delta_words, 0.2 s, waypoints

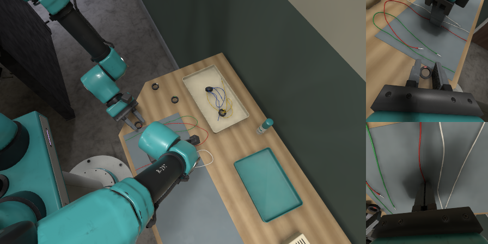R -63 674 145, 2 100 1, 47 0 -88, 1. L -171 665 264, 60 57 -56, -68 0 -74, 27. Camera 686, -1 93 37, 100 1 0

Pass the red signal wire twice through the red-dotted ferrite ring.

R right 3 up 10 away 2 tipaway 4 cw 1 tipright 6 close 1 L right 3 up 20 near 4 tipnear 3 ccw 1 tipleft 1 close 27
